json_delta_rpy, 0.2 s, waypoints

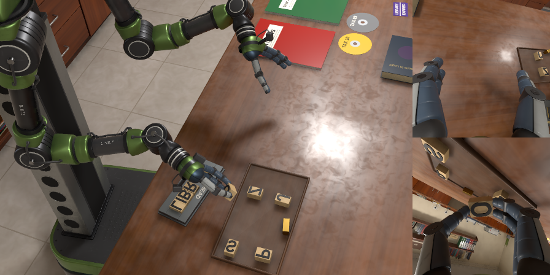R 536 -217 102, 77 -1 -64, -36 82 -45, 38, tips 0 -28 145, 12 27 146, -12 27 146. L 620 188 166, 67 -28 -68, -27 -95 13, 126, tips 0 75 145, 12 -74 147, -12 -74 147. Base. Camera 783 -1061 1359, -21 62 -76, 97 22 -9

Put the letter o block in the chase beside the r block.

{"right": {"position": {"x": -77.9, "y": 52.8, "z": -18.6}, "rotation": {"roll": -10.4, "pitch": 25.1, "yaw": 20.4}, "grip": 0.19, "thumb": {"thumb_x": 0.0, "thumb_y": 4.6, "thumb_z": -0.9}, "index": {"index_x": 0.0, "index_y": -4.9, "index_z": -1.0}, "middle": {"middle_x": 0.0, "middle_y": -4.0, "middle_z": -1.0}}, "left": {"position": {"x": 0.2, "y": -0.2, "z": -0.2}, "rotation": {"roll": 0.1, "pitch": 0.3, "yaw": 0.0}}, "base": {"forward": 0.1, "left": 0.0, "turn_left": 0.0}}
